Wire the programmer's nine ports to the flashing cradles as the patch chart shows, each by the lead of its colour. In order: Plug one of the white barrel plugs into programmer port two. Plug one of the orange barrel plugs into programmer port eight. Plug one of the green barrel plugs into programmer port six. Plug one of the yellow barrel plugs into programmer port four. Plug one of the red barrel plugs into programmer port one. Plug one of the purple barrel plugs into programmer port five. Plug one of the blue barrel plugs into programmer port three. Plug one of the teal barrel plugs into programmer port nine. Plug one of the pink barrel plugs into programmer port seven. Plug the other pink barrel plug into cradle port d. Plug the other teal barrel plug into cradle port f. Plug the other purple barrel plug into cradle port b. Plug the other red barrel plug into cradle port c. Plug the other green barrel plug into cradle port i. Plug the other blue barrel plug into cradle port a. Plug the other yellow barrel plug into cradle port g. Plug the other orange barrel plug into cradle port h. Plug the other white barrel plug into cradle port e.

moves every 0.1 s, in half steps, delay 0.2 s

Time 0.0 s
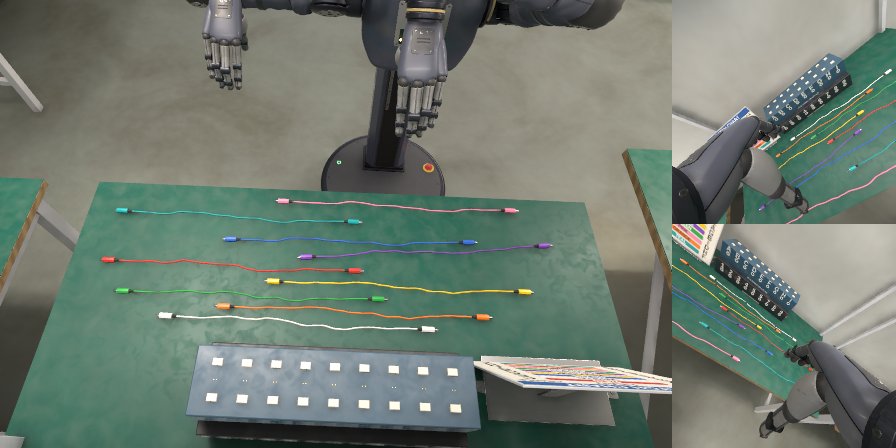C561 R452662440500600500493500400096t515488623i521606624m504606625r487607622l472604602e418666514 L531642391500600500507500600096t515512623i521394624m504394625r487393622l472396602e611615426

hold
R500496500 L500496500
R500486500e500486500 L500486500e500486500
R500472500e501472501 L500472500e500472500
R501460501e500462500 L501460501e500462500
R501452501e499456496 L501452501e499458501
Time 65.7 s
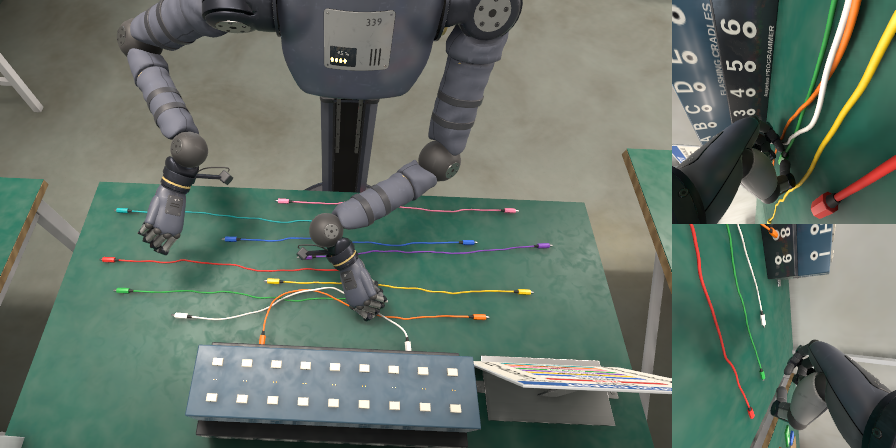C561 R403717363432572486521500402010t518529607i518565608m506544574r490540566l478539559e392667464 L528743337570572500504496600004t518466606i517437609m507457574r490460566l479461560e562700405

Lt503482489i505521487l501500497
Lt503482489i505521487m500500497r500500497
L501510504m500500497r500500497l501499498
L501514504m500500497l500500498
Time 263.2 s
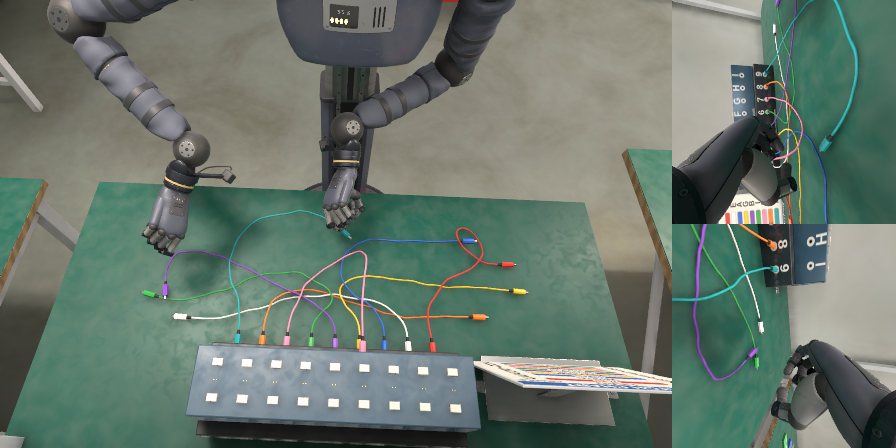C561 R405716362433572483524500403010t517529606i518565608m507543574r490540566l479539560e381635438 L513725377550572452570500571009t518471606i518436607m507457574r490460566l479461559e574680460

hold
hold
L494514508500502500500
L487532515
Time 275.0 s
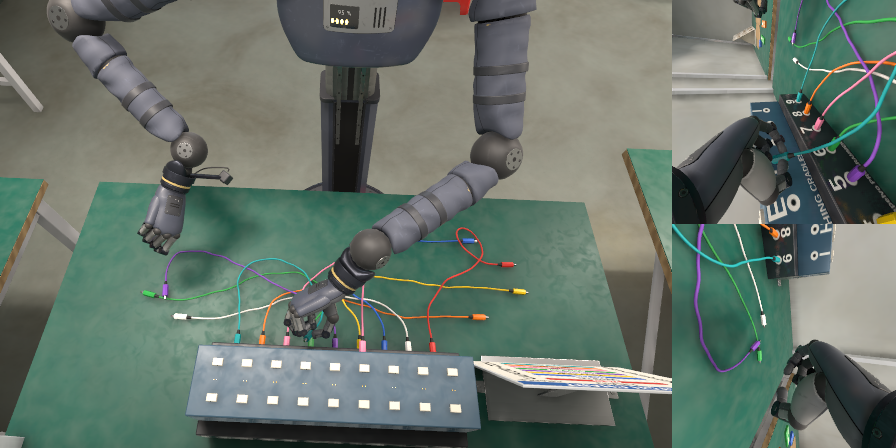C561 R403717363432572486521501402010t517529606i518565608m507543574r490540566l479539560e380635439 L490711307496571429600500495000t515464606i521442608m507455562r490456556l478458550e580667384

L501468521t503488494i500513490l500501501
L500482506t503489495i501513491
Lt502492497i501511493
hold
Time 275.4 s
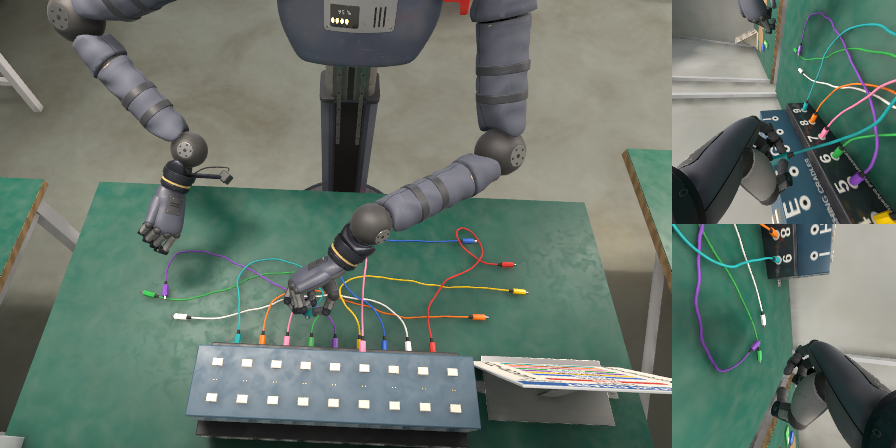C561 R403717363432572486521501402010t517529606i518565608m507543574r490540566l479539560e380635439 L490703315497572430600500495000t515464606i519442607m507455562r490456556l478458550e583669387

hold
hold
hold
hold
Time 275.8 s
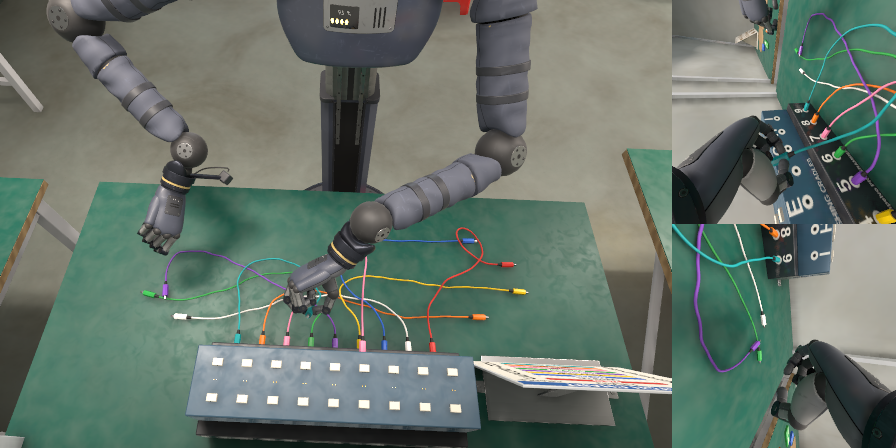C561 R403717363432572486521501402010t517529606i518565608m507543574r490540566l479539560e380635439 L490703315497572430600500496001t516464606i518443608m507455563r490456556l478459551e583669387

hold
hold
L501500501
hold
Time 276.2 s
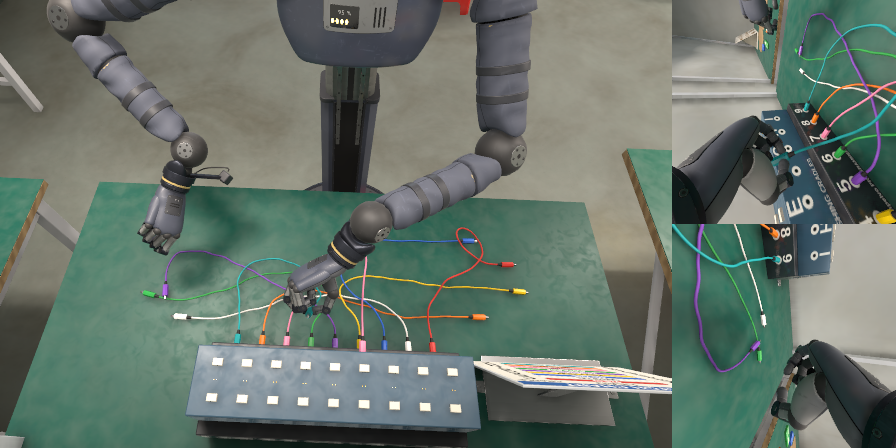C561 R403717363432572486521501402010t517529606i518565608m507543574r490540566l479539560e380635439 L490703315497572430600500496001t516464606i518443607m507455563r490456556l478459551e583669387

hold
hold
hold
hold
L505500506
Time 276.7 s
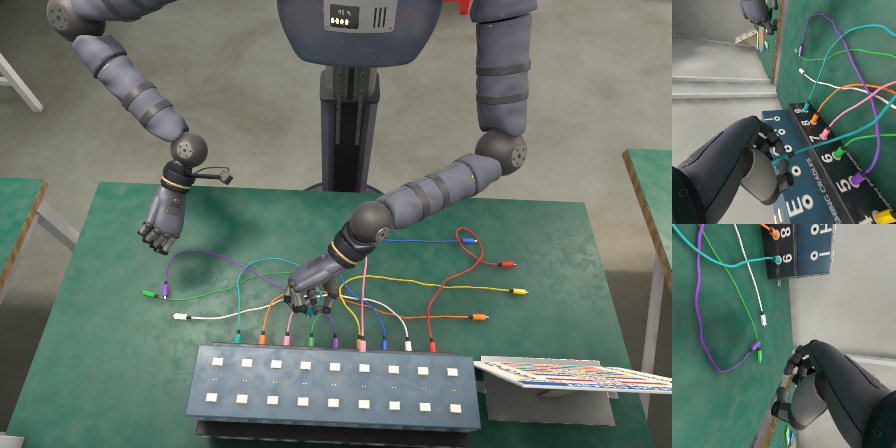C561 R403717363432572486521501402010t517529606i518565608m507543574r490540566l479539560e380635439 L490703315497572430600500496001t516464606i519443607m507455563r490456556l478459551e583669387

L512500510
L522502518
L529506522501498501500
L534508526507486505500
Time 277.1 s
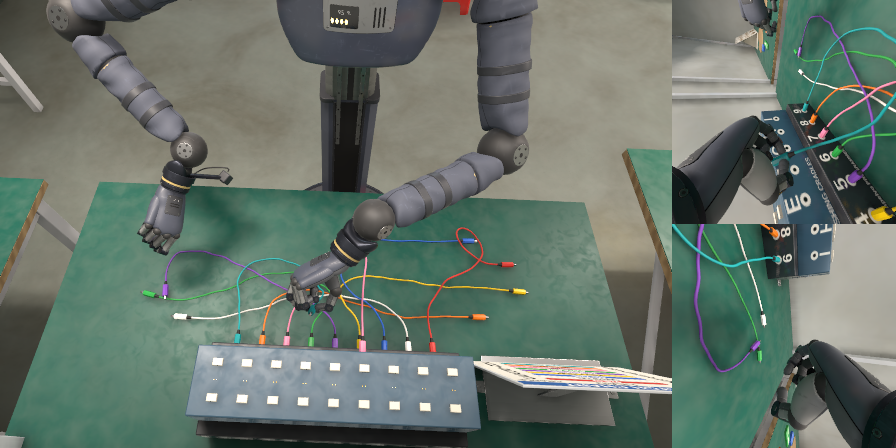C561 R403717363432572486521501402010t517529606i518565608m507543574r490540566l479539560e380635439 L492703317497572430600500496001t516464606i519443607m507455563r490456556l478459551e584669388

L533510527510474507500
L530512527511466509500
L527512524512464510500t502489494i503512491
L526512522512466510500t502487493i503514490
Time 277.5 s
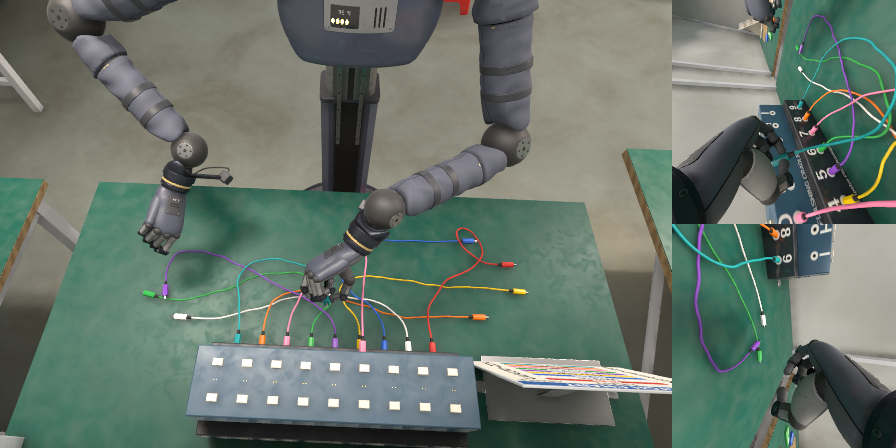C561 R403717363432572486521501402010t517529606i518565608m507543574r490540566l479539560e380635439 L499705322503575434600504508001t516465606i519443607m507455563r490456556l478459551e588673395

L525514521512466510500t502484491i503516488
L523516519512466510500t501487494i503514490
L522516518511466509500t501489495i502512491
L521516516511466509500t502487494i502514490e483512537
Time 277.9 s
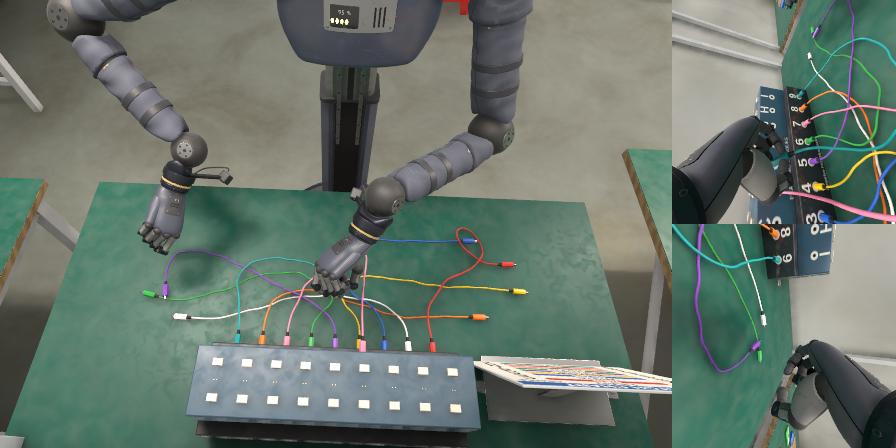C561 R403717363432572486521501402010t517529606i518565608m507543574r490540566l479539560e380635439 L505708328512582444593510534000t516464606i520443607m507455563r490456556l478459551e585679408

L521518516511466509500t502489495i502512492e498504518
L519518515512466510500t502490495i501511492l501499499e501502513
L519520515512466510500t501492496i502510493e498504513
L519520515512466510500l501500500e495504513
